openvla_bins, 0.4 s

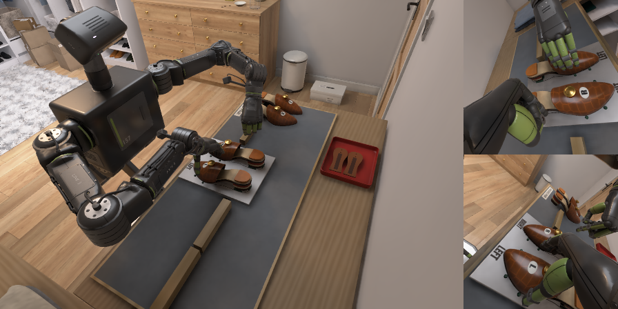R -94 26 975, 4 71 70, 43 -64 63, 95, tips 15 -8 124, 21 102 125, 4 102 125, -13 103 122, -28 101 104. L 55 -83 1034, -1 69 72, 12 -72 69, 0, tips 21 -44 80, 18 -46 124, 6 -43 74, -10 -40 67, -22 -39 60. Base. Camera 775, -5 -72 -69

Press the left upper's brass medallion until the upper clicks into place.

104 138 74 128 128 128 252 128 128 128 128 128 128 128 128 128 128 128 128 128 128 128 77 165 92 124 161 152 0 128 128 128 128 128 128 128 128 128 128 128 128 128 128 128 128 128 128
